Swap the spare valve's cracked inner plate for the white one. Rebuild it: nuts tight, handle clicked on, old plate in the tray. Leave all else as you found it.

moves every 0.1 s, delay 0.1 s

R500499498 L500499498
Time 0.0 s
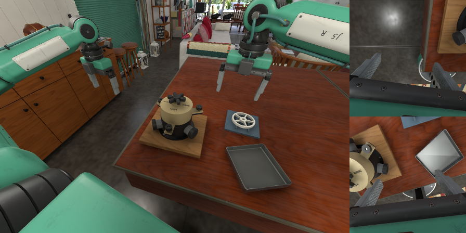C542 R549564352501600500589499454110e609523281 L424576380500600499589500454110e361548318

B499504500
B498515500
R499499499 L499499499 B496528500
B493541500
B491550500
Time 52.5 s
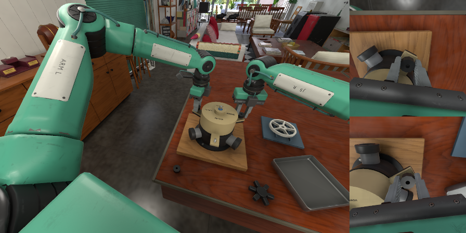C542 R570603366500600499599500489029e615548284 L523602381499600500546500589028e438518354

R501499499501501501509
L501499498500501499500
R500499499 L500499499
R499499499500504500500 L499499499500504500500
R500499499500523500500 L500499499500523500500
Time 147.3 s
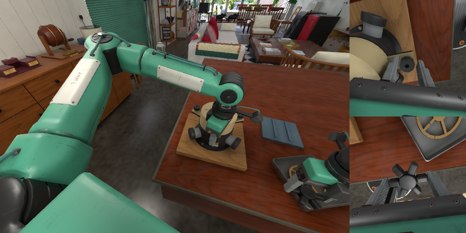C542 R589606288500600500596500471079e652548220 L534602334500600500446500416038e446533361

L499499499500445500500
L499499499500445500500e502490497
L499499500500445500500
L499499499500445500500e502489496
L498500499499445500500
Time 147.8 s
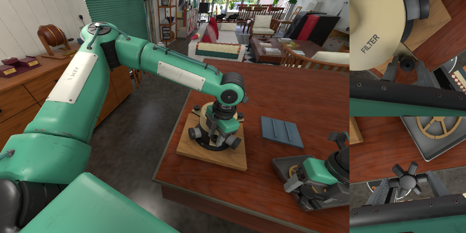C542 R589607288500600500596500471079e652548220 L534602334500600500545501411038e447527359

L499499499499445499500e503488495
L499499500500445500500
L499499499500445500500
L499499499500445500500e503487494
L499499500500445500500
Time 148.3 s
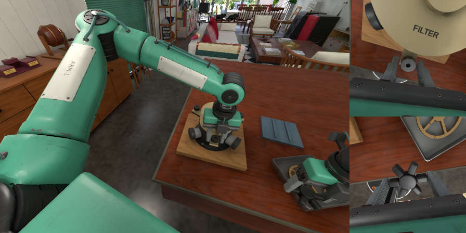C542 R589607288500600500596500471079e652548220 L534602334500600500600500494038e448520356

L499499500500449500500e504486493
L499499499500468499500
hold
hold
L498500500500500500500
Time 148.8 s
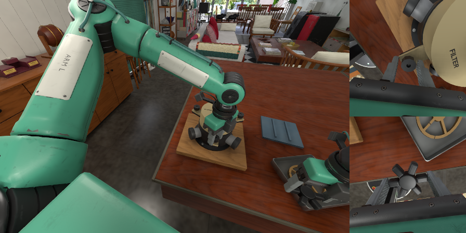C542 R589606288500600500596500471079e652548220 L534602334500600500580500560038e449514353

hold
L499499499500500500462
hold
hold
hold
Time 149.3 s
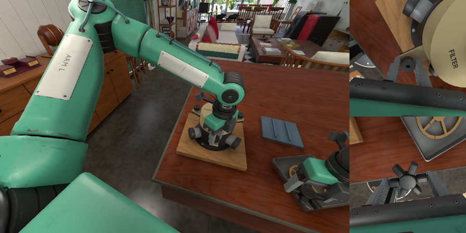C542 R589606288500600500596500471079e652548220 L534602334500600500580500560029e449514353

L498499498500504500500
L498499498500523500500
L498499498500544500500e498514507
L498499498500554500500
L498499498500556500500e498515507
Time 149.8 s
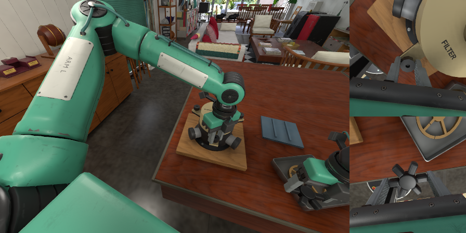C542 R589606288500600500596500471079e652548220 L534602334500600500595500531029e448516354

L498499498500556500500
L498499498501556500500
L498499499501556500500e499513505
L498499498500556500500
L498499498500556500500
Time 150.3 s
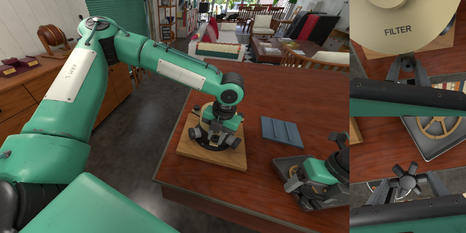C542 R589606288500600500596500471079e652548220 L534602334500600500574500433029e447524357

L498499498501556500500e500512504
L498499498501556500500
L498499498501556500500e500510503
L498499498501556500500
L498499498501555500500
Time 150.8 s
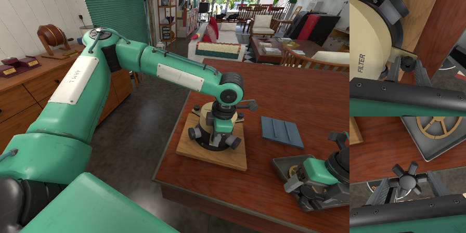C542 R589606288500600500596500471079e652548220 L534602334500600500479500402029e446530360

L498499498501555500500e500510503
L498499498501556500500
L498499498501556499500e500508502
L498499498501556499500
L498499498500556499500
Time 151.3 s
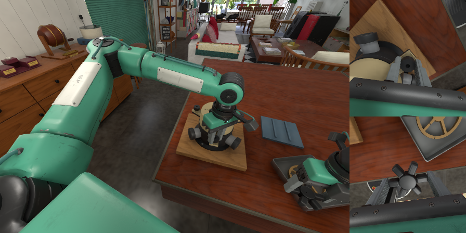C542 R589607288500600500596500471079e652548220 L534602334500600500405500468029e446536361

L498499498500556499500e501509501
L498499498500556499500
L498499498500555499500
L498499498500556499500e501508501
L498499498500553500500
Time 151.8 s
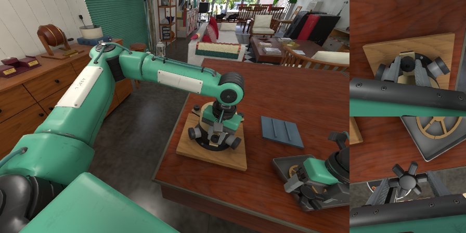C542 R589606288500600500596500471079e652548220 L534602334500600500424500565029e445540362

L498499498500532500500
L498499498500511500500
hold
L498499498500501500500
hold
L498499498500500500510
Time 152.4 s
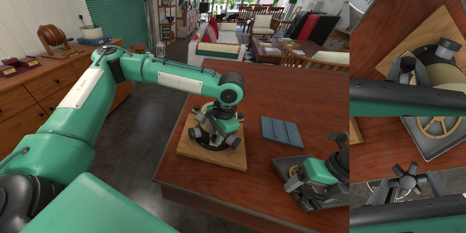C542 R589606288500600500596500471079e652548220 L534602334500600500465500594029e446542362

L498499498500500500509
hold
L499499500
L499499500500497499500
L499499500500477499500
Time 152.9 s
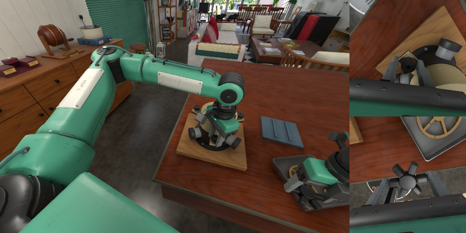C542 R589606288500600500596500471079e652548220 L534602334500600500465500594038e446542363

L499499499500456500500e501494499
L499499499499447500500
L499499499499445500500e502492498
L499500500500445500500
L499499500500445500500
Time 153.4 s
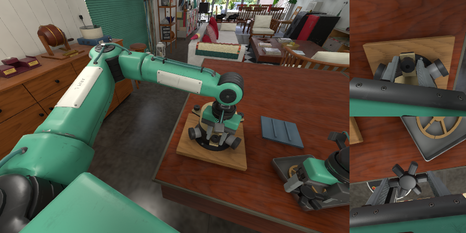C542 R589606288500600500596500471079e652548220 L534602334500600499410500544038e445539362

L498499499500445500500e501492498
L498499500500445500500
L499499499499445500500e501491498
L499499499499445500500
L499499500500445500500e501491498
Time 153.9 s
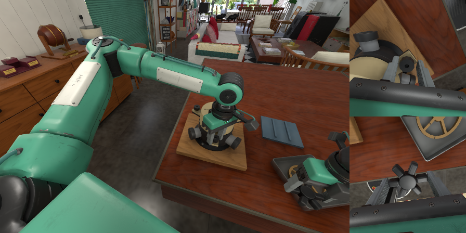C542 R589606288500600500596500471079e652548220 L534602334500600500417500445038e445535361

L499500499500445500500
L499499499499445500500e502490497
L499499499499445500500
L499499499500446500500
L499499500500445500500e503490496
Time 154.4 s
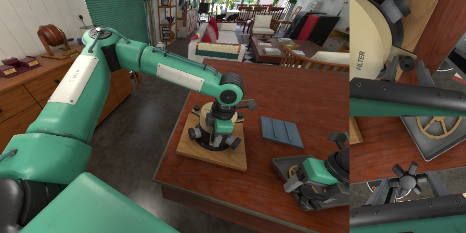C542 R589607288500600500596500471079e652548220 L534602334500600500506500400038e446529360

L499499500499445500500
L499499499499445500500e503488496
L499499499500445500500
L499499499500445500500
L499500499500445500500e503488495
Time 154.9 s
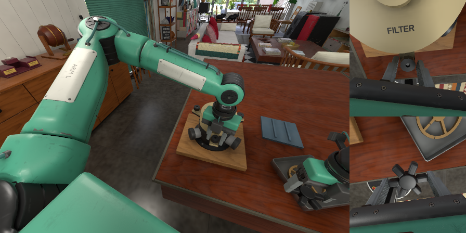C542 R589607288500600500596500471079e652548220 L534602334500600500589500454038e447523357

L499499500500445500500
L499499499500445500500e503487494
L498499499500449500500
L498499500500468499500
L499499500
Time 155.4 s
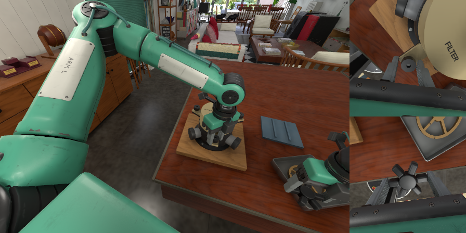C542 R589607288500600500596500471079e652548220 L534602334499600500585501552038e449516354

L499500500500499500500
hold
L499499499500500500462
hold
hold
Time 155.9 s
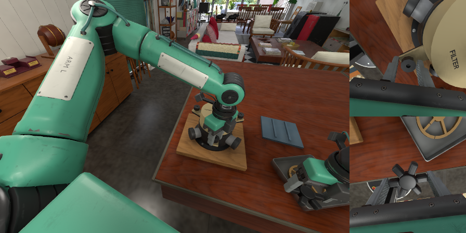C542 R589607288500600500596500471079e652548220 L534602334500600500580500560030e449515354

hold
L498499498500504500500e501499500
L498499498500523500500e500505502
L498499498500542500500
L498499498500551500500e498515507
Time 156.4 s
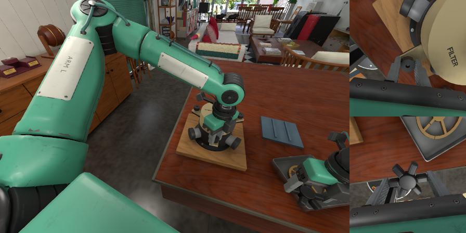C542 R589607288500600500596500471079e652548220 L534602334500600500588500548028e448516354

L498499498500554500500
L498499498500554500500
L498499498500553500500e498512505
L498499498500554499500
L498499498500554499500
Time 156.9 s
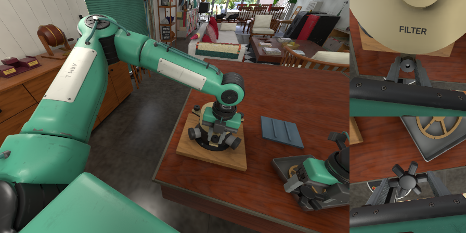C542 R589607288500600500596500471079e652548220 L534602334499600500589500454028e447523357

L498499498500554499500e499512504
L498499498500554499500
L498499498500553499500
L498499498500553500500e499512504
L498499498500554500500
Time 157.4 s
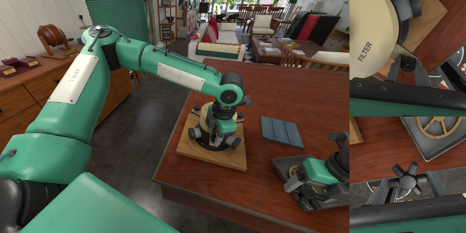C542 R589607288500600500596500471079e652548220 L534602334500600500510500400028e446530359

L498499498500554499500e498511503
L498499498501554499500
L498499498501554500500
L498499498501554500500e501508502
L498499498501553500500
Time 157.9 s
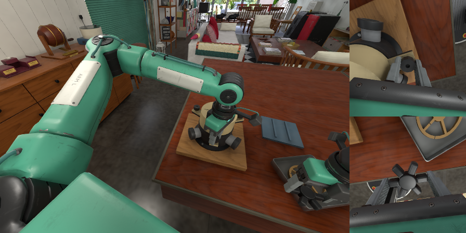C542 R589606288500600500596500471079e652548220 L534602334500600500421500438028e446535361

L498499498501553499500
L498499498500554499500e498508502
L498499498500554499500
L498499498500554499500
L498499498500554499500e501508501
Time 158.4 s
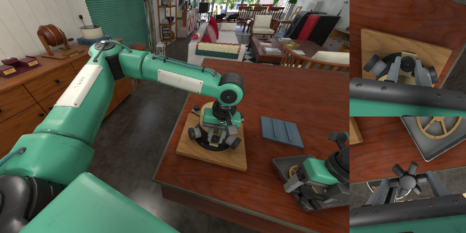C542 R589606288500600500596500471079e652548220 L534603334499600500406500533028e446539362

L498499498500551499500
L498499499500533499500
hold
L499499499500504500500
hold
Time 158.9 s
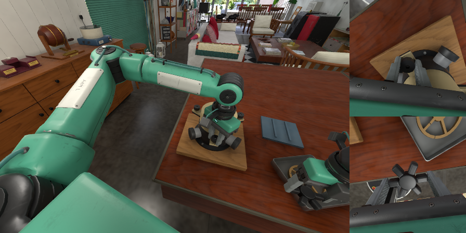C542 R589606288500600500596500471079e652548220 L534603334500600500446500584029e445542363

L499499499500502500513
hold
hold
hold
R498498502 L499496500
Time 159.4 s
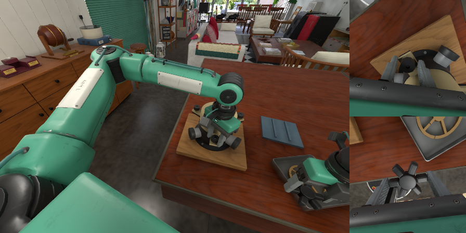C542 R589606288500600500596500471079e652548220 L534602334500600500447500585042e446542363

R490491513 L499484500
R482484527 L498469500
R475478540e485483550 L490460500e490479496
R470474547 L479459501
R468472549 L463470502
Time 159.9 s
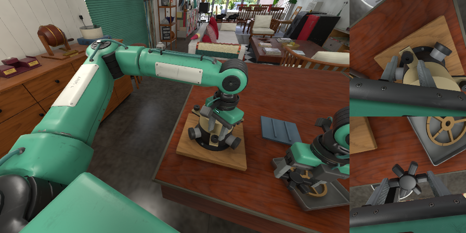C542 R582601299500600500596500471079e648544234 L532591334500600500447500585042e443536361

R468472549 L449485502
R468472550e469483550 L442495503e442504492
R468473550e466483547 L441499503e440506488
R469473549e463486545 L443502502e441511486
R470473550e460488542 L445504501e444514483
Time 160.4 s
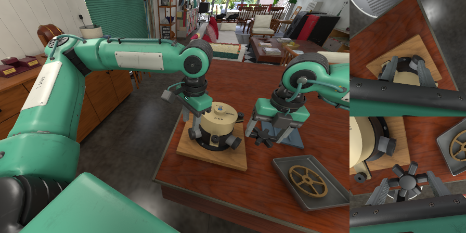C542 R566586327500600500596500471079e633534262 L507583335500600500447501585042e417535357

R470474550e457489540 L452505501e450514481
R471475548e455490537 L460505501
R474477544e456491532 L469503501
R478482537501499501500e461494526 L478502500
R484488529 L489501499
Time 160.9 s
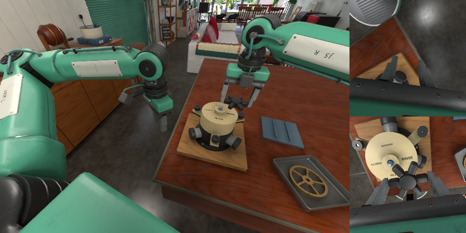C542 R550573354500600500596500471079e610528283 L483586337500600499447501585042e391542347

R489492521501500500500
R495496510
L501499498501500500500
hold
R501498498
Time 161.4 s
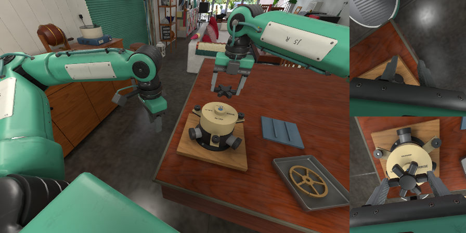C542 R544569364500600500596500471079e599527289 L480586337500600500447500585042e388543345

hold
hold
L501499499
R501499498 L502499499
hold
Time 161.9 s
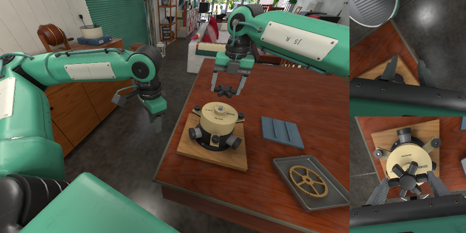C542 R544569364500600500596500471079e599527289 L480586337500600500447500585042e388543345

R501499498
hold
hold
R499514492
R498528487
R499529490
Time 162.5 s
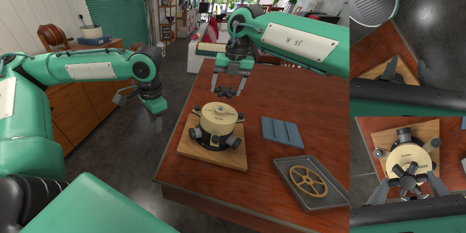C542 R544572363500600500596500471079e601528289 L480586337500600500447500585042e389543346

R500523495
R500518498
R500513498
R501506498
hold
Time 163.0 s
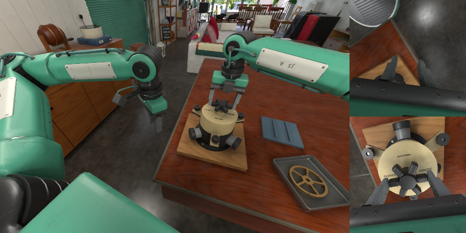C542 R543584360500600500596500471079e604534289 L480586337500600500447500585042e388543346

hold
R500500499
hold
hold
R500504499
R500508499
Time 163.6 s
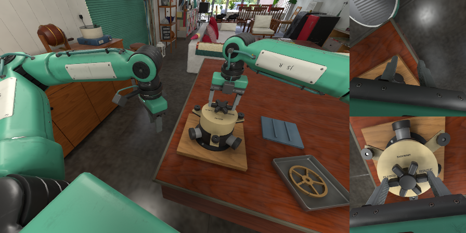C542 R544585361500600500596500471079e604534289 L480586337500600500447500585042e388543346

R500512499
R501515499
R501515499
hold
hold
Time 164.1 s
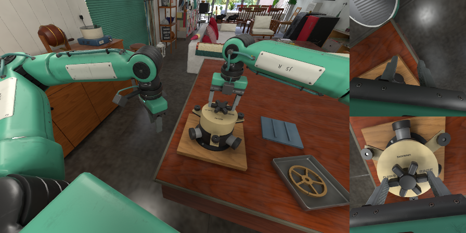C542 R544585361500600501596500471079e604535290 L480586337500600500447500585042e389543347

R501508499
R501501499
R501497499
R501494499
hold
R500495497
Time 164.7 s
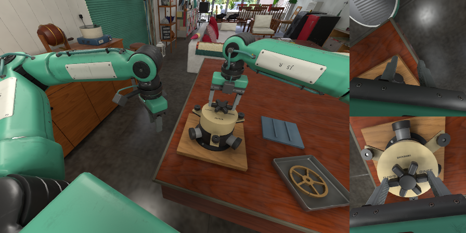C542 R544585360500600500596500471079e604534289 L480586337500600500447500585042e388542345

hold
hold
R500495498500500500521 L500499498500500500540
L500499498500500500540
L500499498500500500540
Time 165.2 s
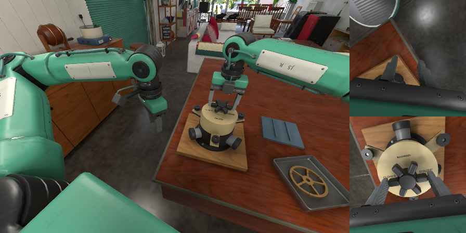C542 R543584360500600500596500471091e604534288 L480586337500600500447500585043e388542345

L501500499500500500535
hold
hold
R500497498
R501485497
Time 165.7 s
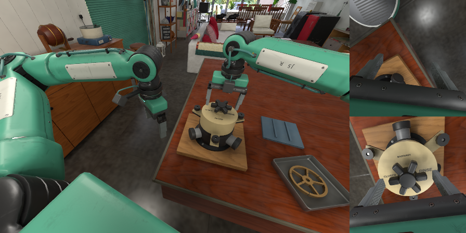C542 R544584361500600500596500471100e604534289 L480586337500600500447501585100e388543346

R502473494
R509471480
R516475465e524485479
R520481457e531489473
R521487455e531493472
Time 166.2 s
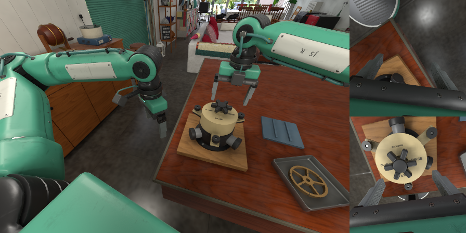C542 R547572353500600500596500471100e610528283 L480586337500600500447501585100e389543345

R518491459
R515493466
R511496473
R509497479
R506498488
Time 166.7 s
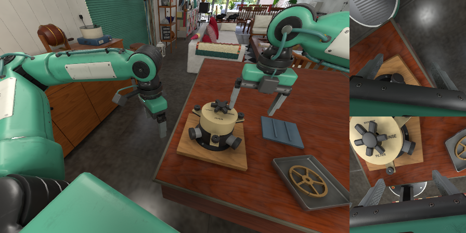C542 R555568334500600501596501471100e623525270 L480586337500600500447501585100e388543346

hold
hold
hold
hold
hold
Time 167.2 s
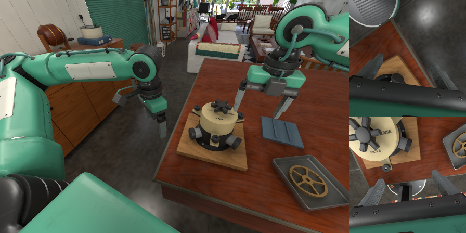C542 R557567331500600500596500471100e625525268 L480586337500600500447501585100e388543346

hold
hold
hold
hold
hold
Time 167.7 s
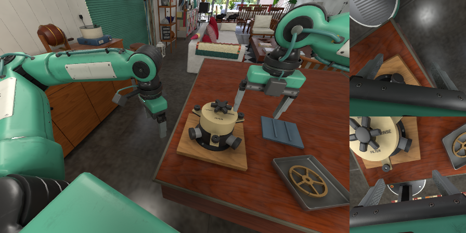C542 R557567331500600500596500471100e625525268 L480586337500600500447500585100e388543346

hold
hold
hold
hold
hold
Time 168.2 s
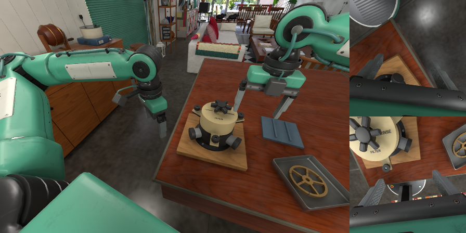C542 R557567331500600500596500471100e625525268 L480586337500600500447500585100e388543346

done
